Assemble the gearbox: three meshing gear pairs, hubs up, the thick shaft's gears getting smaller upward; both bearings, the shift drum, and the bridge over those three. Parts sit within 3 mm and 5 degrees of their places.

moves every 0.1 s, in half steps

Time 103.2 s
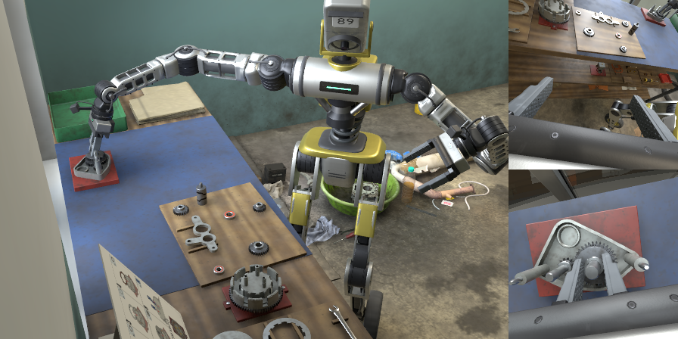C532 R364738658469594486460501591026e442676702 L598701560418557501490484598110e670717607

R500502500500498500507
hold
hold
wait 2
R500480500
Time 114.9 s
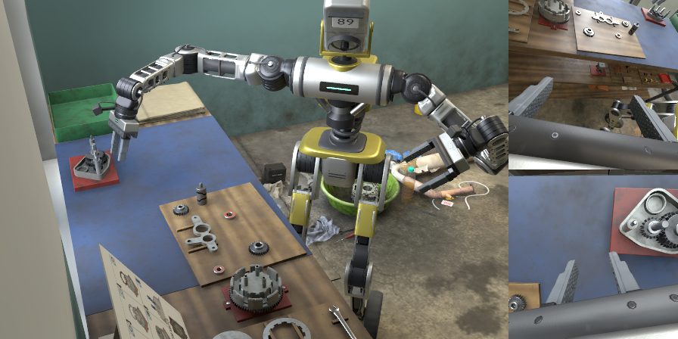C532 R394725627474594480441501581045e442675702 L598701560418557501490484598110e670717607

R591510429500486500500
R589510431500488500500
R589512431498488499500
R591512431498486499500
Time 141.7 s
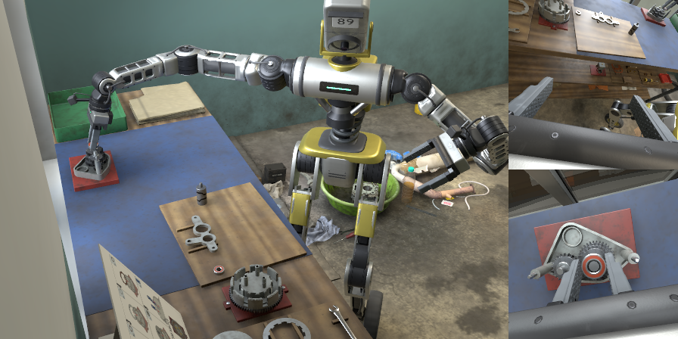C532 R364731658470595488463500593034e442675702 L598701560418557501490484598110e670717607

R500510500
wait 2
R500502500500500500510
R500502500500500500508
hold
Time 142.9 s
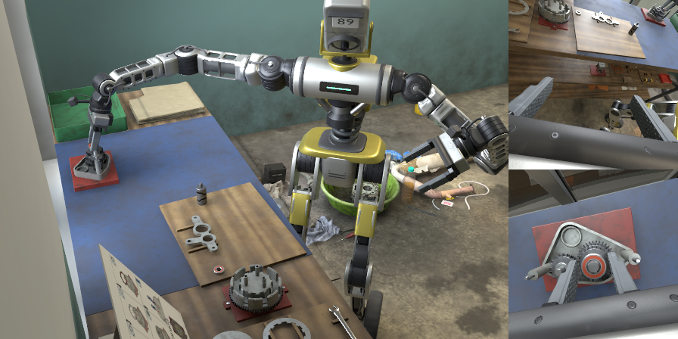C532 R364732658470595488463500593042e442676702 L598701560418557501490484598110e670717607

R503464495500498500504
R521460475500494500500
R543468447500490500500
R559482427500486500500
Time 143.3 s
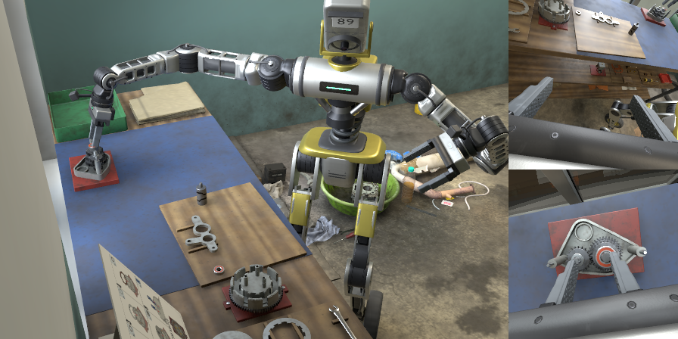C532 R369725652470594486459500591046e443674703 L598701560418557501490484598110e670717607

R568496417498484499500
R571504413498484499500
R571510411500484500500
R571512411500484500500
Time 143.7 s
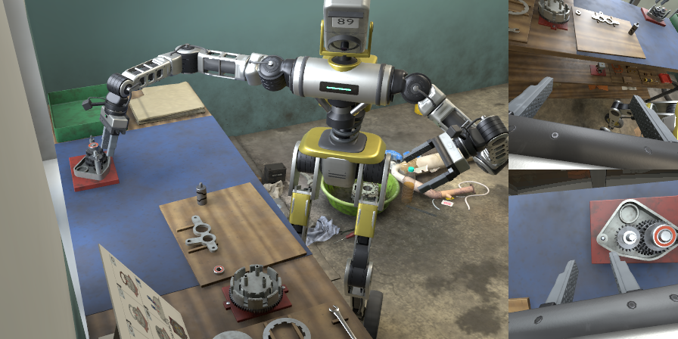C532 R384725634472594483448500586046e442675702 L598701560418557501490484598110e670717607

R571512411498484499500
R571512411498484499500
R571510411499484502500
R571512411499484502500
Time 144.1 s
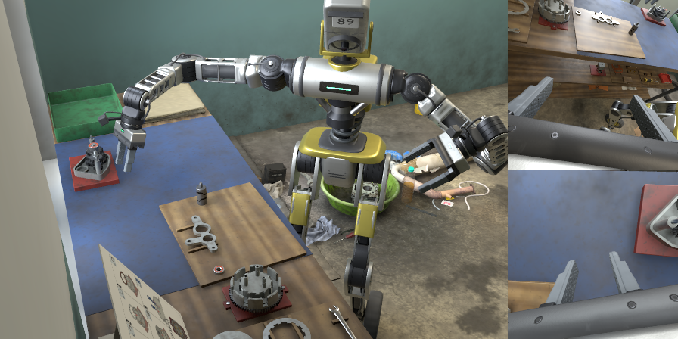C532 R400727615473594479438500579046e440681694 L598701560418557501490484598110e670717607

R571512411498484499500e492528444
R569510411498484499500e495522441
R569510411500482500500e499528434
R571512413500482500500e503530428
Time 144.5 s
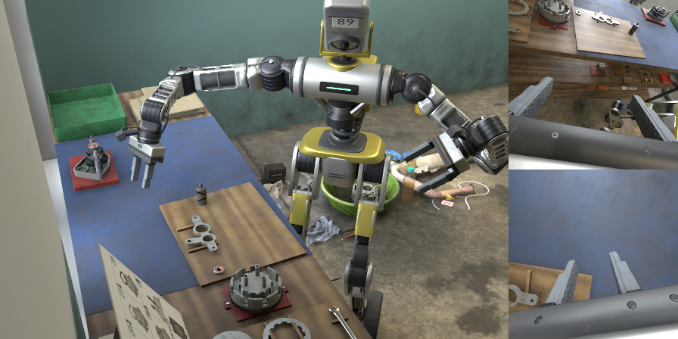C532 R415730595476594475429501570046e439687680 L598701560418557501490484598110e670717607

R571512413498484499500
R571510411498484501500
R573512412499484502500
R571512413500484500500
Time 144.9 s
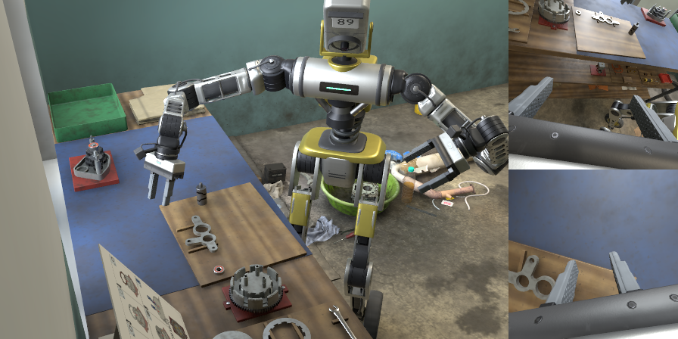C532 R431732576479594472421500561046e442693663 L598701560418557501490484598110e670717607

R571510413498484499500
R571510411498484501500
R571510411498484501500
R573512414499484502500
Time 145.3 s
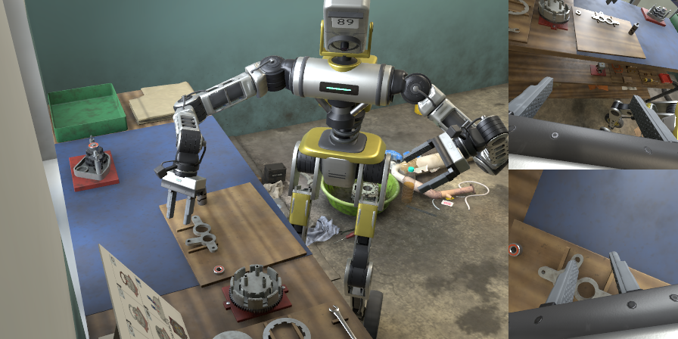C532 R447735557482593469414501551046e449696645 L598701560418557501490484598110e670717607

R573512414499484502500
R571512411498484499500
R571512413498484499500
R567516419498484501500
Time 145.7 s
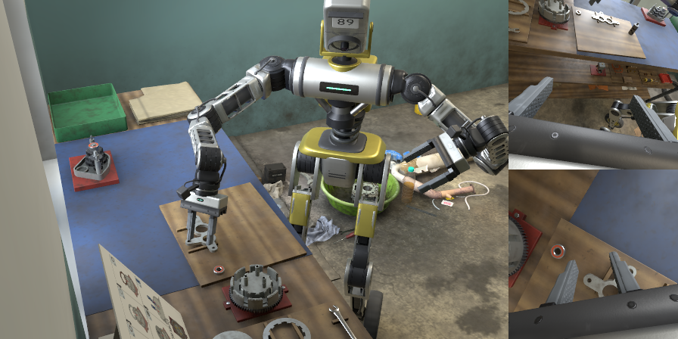C532 R463737538486593467408501540046e462696628 L598701560418557501490484598110e670717607

R561520427498486501500
R543522447498490501500
R523520469498494501500
R507512488
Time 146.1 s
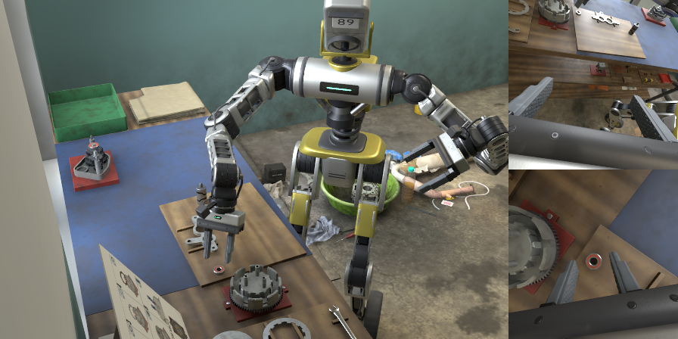C532 R473742526488593465405500533046e474695618 L598701560418557501490484598110e670717607

hold
hold
hold
hold
R500510500
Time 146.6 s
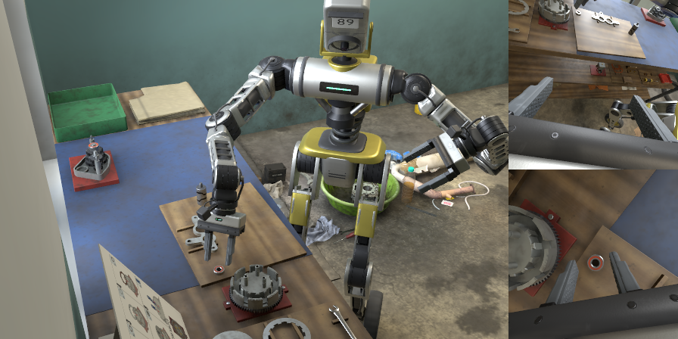C532 R473742526488593464405500532046e475695618 L598701560418557501490484598110e670717607

R500518500
R500528500
R498532499
R500530500
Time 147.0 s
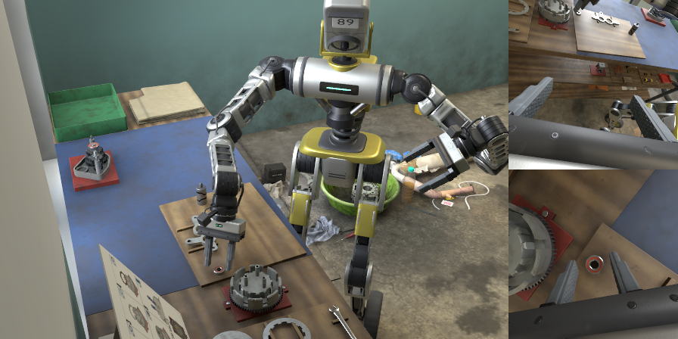C532 R473748526488593464405500533046e476697618 L598701560418557501490484598110e670717607

R500520500
hold
R500502500
R500500500500500500460
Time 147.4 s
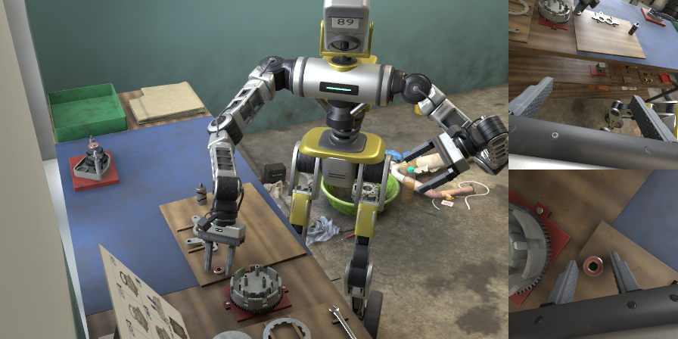C532 R473750526488593464405500532046e476698618 L598701560418557501490484598110e670717607

R500500500500500500460
R500500500500500500471
hold
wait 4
R499480502
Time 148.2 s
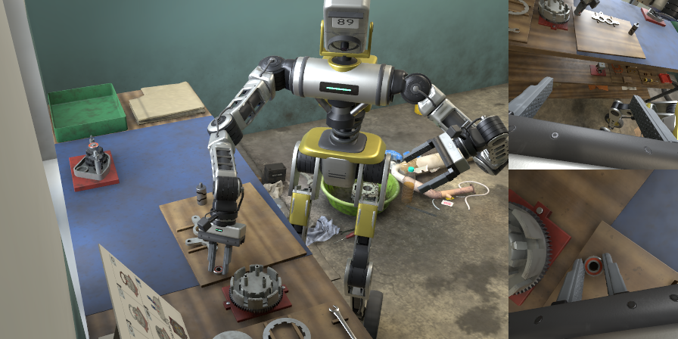C532 R473751526488593464405500532027e476698618 L598701560418557501490484598110e670717607

R494458509
R473442530501502498500
R453440554501506498500
R437450572500506500500
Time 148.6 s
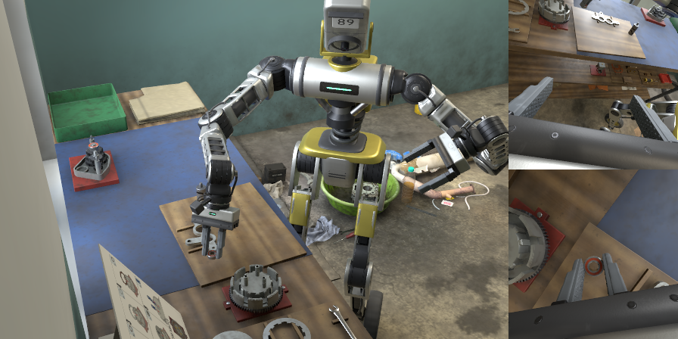C532 R467739532487593464406501534027e467696623 L598701560418557501490484598110e670717607

R431466581502506501500
R427482586502506499500
R425488588502506499500
R425488588500506500500
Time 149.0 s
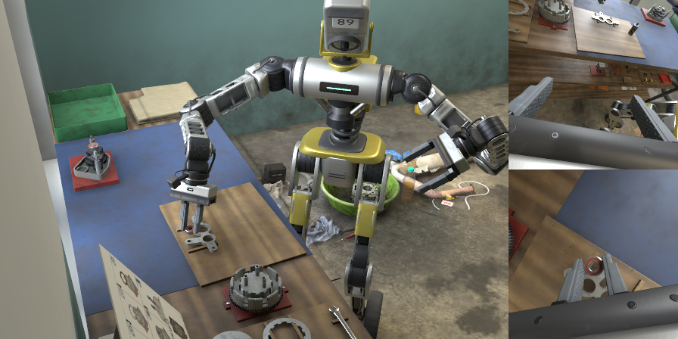C532 R452734550486593465408500538027e452695640 L598701560418557501490484598110e670717607

R427490586500506500500
R427490586502506499500
R425490586502506499500
R425490586500504500500
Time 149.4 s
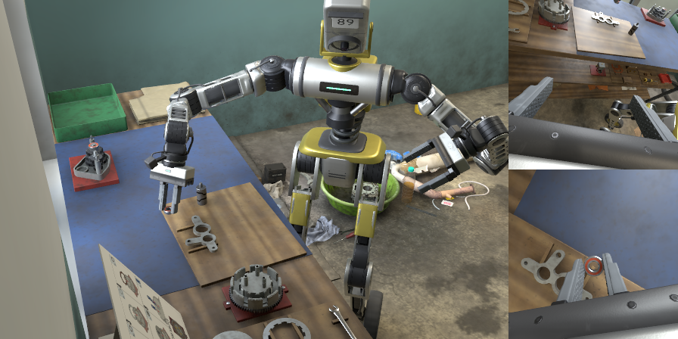C532 R435731569485593466409500543027e443693658 L598701560418557501490484598110e670717607

R427488586500506500500
R427488586500506500500
R425488586500506500500
R425488586500506500500
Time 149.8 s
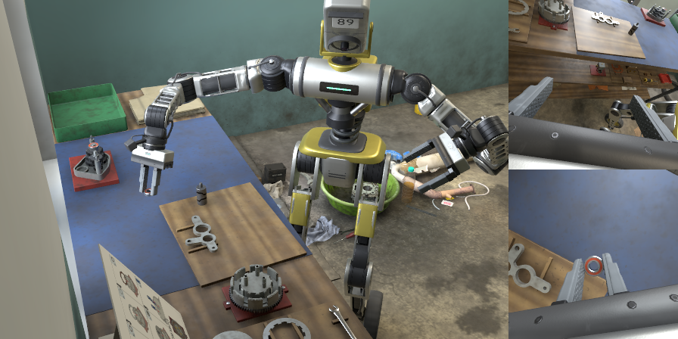C532 R419729588483593466411501546027e439689677 L598701560418557501490484598110e670717607

R427490586502506501500
R427490586502506501500
R425488586500506500500
R425488586500506500500
